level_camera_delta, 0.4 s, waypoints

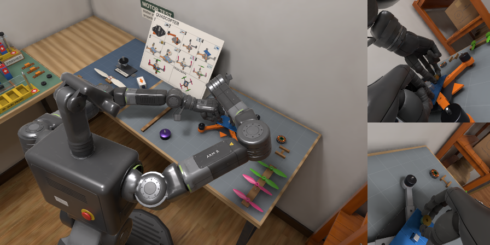R 227 893 756, 0 100 1, 93 1 -38, 14, tips 15 30 124, 24 60 125, 6 59 125, -10 42 59, -22 40 54. L 154 901 783, 60 80 -10, -79 60 14, 0, tips 21 -44 80, 17 -51 125, 6 -43 74, -10 -40 66, -22 -38 60. Base. Camera 935, 0 76 65, 100 0 0

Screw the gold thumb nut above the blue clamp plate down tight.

R500500501499502500505t500497500i500503500m500503500r500500501l500500500 L500514500500500502500t500500500i500500500m500500501r500500500l500500500 B500500500
